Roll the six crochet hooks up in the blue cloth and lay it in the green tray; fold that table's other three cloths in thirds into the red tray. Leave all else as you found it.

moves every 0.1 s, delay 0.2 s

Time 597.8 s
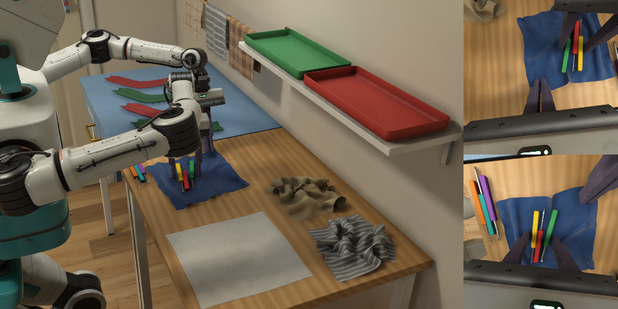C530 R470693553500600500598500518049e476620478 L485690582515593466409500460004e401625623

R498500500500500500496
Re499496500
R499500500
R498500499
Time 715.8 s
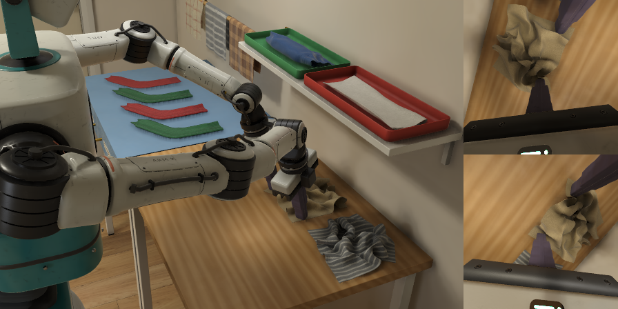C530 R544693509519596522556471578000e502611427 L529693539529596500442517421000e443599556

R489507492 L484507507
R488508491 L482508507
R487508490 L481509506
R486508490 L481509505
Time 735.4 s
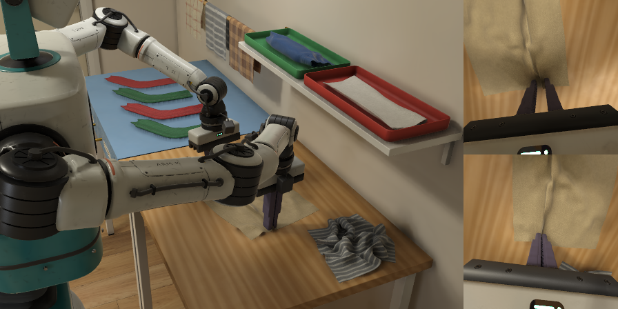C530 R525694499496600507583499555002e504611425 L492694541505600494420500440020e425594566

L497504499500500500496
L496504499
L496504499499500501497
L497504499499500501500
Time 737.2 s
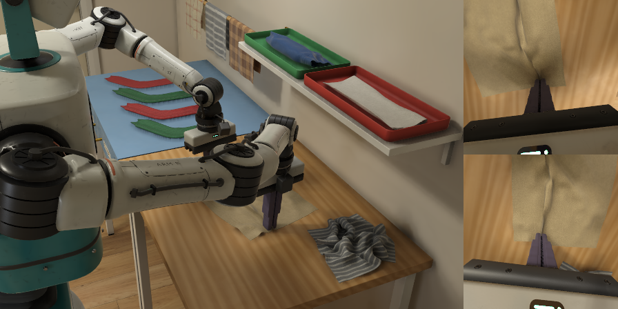C530 R524693498496600507583500555002e505610423 L489693539504600494420500440002e422593567

R494470495499499500500 L495470497499500500500
R493471496 L496471497
R494471493500501499500 L498471496501501499500
R496471490501502498500 L500472494502502498500e494485501
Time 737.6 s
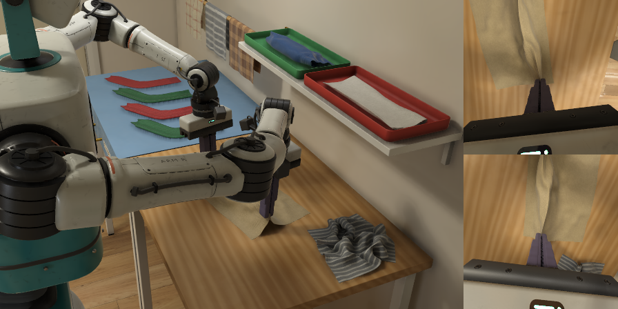C530 R522680497496600506582500557002e510603419 L487680538505600494420500440002e417589568

R496471489502502498500 L501472492502502498500
R496471488502501498500 L502471492502502498500
R497471487501501497500 L502471491502502497500
R497471487501502497500 L502471490502502497500
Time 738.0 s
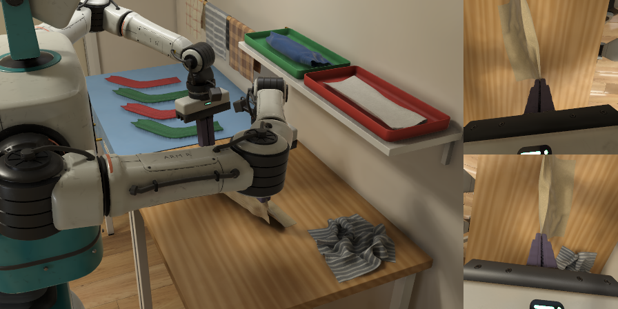C530 R520667492500600509584495555002e514596410 L487667535508600496418504443002e415583568

R497471486501502498500 L503470490502502497500
R498470486502502498500 L504470490501503497500
R499470486502502497500 L503470490502503497500
R501470487501502497500 L504469489502502497500
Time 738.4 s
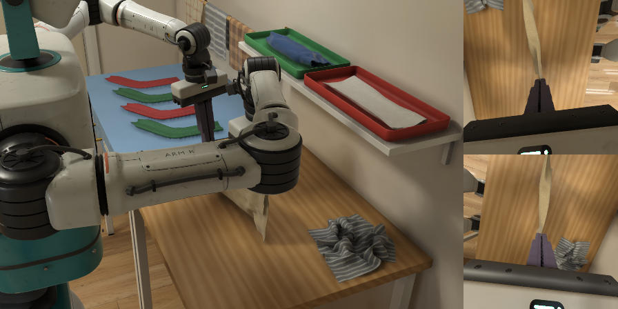C530 R519654486505599511585490552002e517589402 L488654531513599499417510445002e415579568

R504468487501502497500 L507468489502502497500
R508466487502502496500 L510467490502502496500e508483494
R510466487502501496500 L513466489503502496500e510481493
R510465486501502496500 L514465488503502496500e511482492
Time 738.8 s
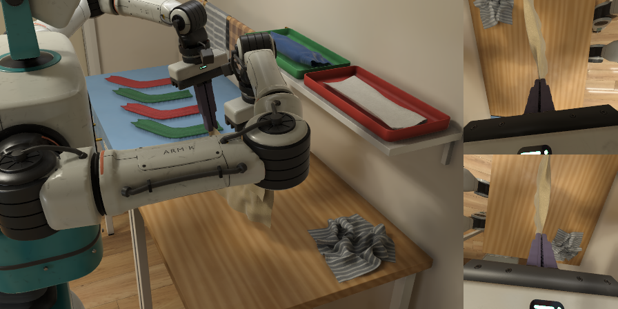C530 R520640480511598514586484549002e518582395 L491639526518598502416516449002e417573566

R511465486501502495500 L516465488503502495500
R512464487502502495500 L517464489503502495500
R513464487502502495500 L517464489503503496500
R513465486502502495500 L518464490503503496500
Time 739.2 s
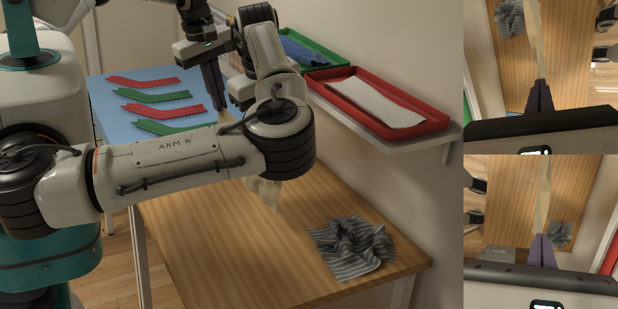C530 R525624474518597517585476546002e518574389 L498624521524597506415524452002e423565562

R513465487502502495500 L518465490502502495500
R513464488502502495500 L518465491503502495500e509481486
R513465490501502495500 L518465492503502495500
R514465491502502495500 L519465493503502495500
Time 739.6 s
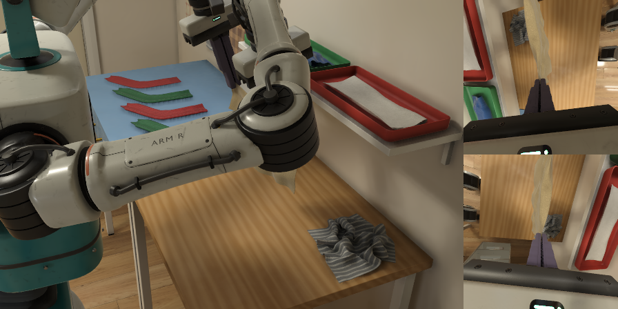C530 R531608469526595520585468543002e517567384 L505608517531595508415531457002e428557556

R516465495502502495500 L521465497503502494500
R519464498502501495500 L523464500503501494500
R522463501502501494500 L525463502503501494500
R525463501502501493500 L527463503503501493500
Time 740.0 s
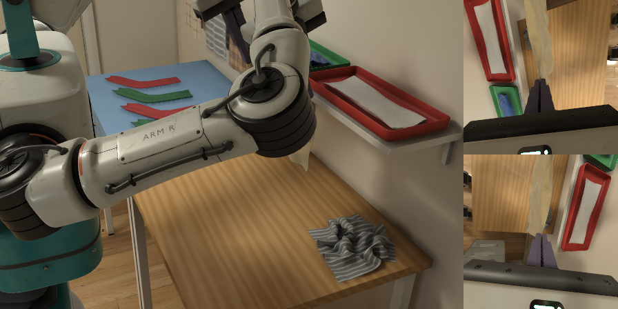C530 R537592465533592522583461539002e514560383 L514592515538592512417540461002e433551550

R526465502503501494500 L527464503502501493500
R526467504503501494500 L527467504502501494500
R525472504503502493500 L527472505503501494500
R524479505502502494500 L525478506503501493500
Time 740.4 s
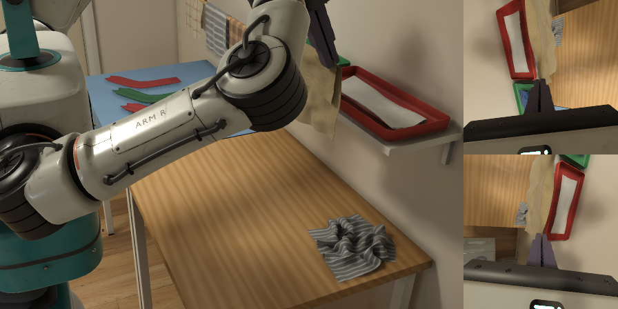C530 R548576466541588525580452536002e511554386 L526576516546588514420548463002e438546542

R523489506502501495500 L523488507503501494500
R521497508502500495500 L522498508502500496500
R521502508502500496500 L522503508501500496500
R522503508501500497500 L522503508501500496500
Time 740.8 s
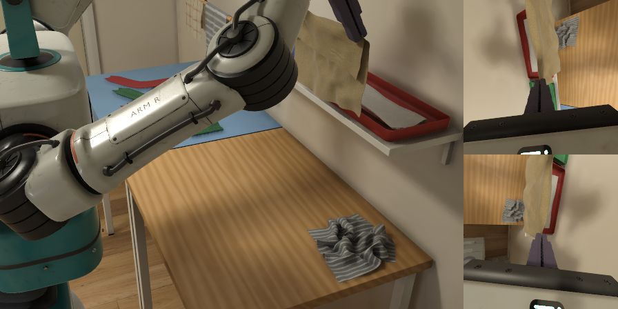C530 R559568469548584526577445533002e509552390 L537568519553583517424555467002e442545538

R521503509501500497500 L521503509502500497500
R521503509502500496500 L520503508502500497500e507501494
R519503507502500496500 L519503508501500496500
R517503506501500497500 L517502506501500496500
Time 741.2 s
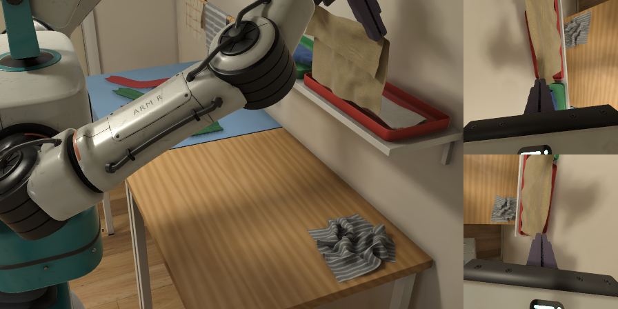C530 R568569473552581528574441532002e510554394 L546569523556581519426559468002e446547536

R514502506501500497500 L514502506501500497500
R511502505501500497500 L511501505501500497500
R507501502501500498500 L507501502501500498500
hold
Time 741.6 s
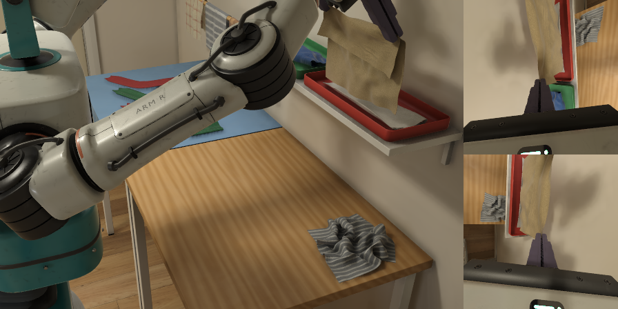C530 R575571476555578530571437531002e510555396 L553570526560578520429563468002e448548535

hold
hold
hold
hold
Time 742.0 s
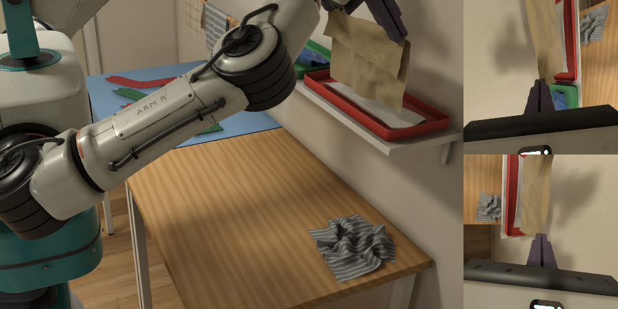C530 R576571476556577530571436531002e510556396 L554571526561577521430564469002e448549535

hold
hold
hold
hold
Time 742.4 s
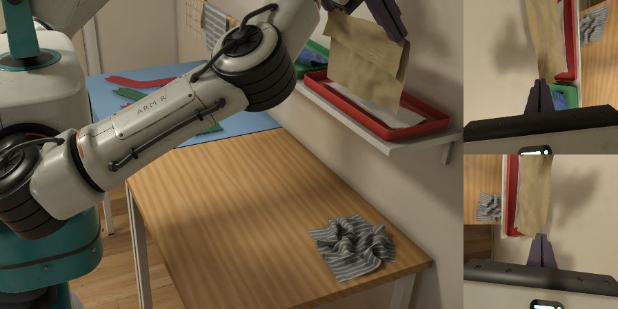C530 R576571476556577530571436531002e510555396 L554571526561577520430564469002e448549535

R500501500 L500502501
R500503501501500499500 L500504502
R501505501 L500506502
R501506501 L501506501
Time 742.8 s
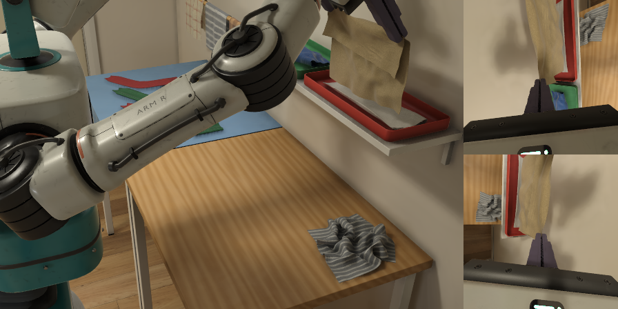C530 R576571476556577530570436531002e511556396 L554571526561577520430564469002e448549535

R503506501 L503506502501500499500
R505507502 L504507503
R506508503 L506508503500500500500
R507508503 L507508503
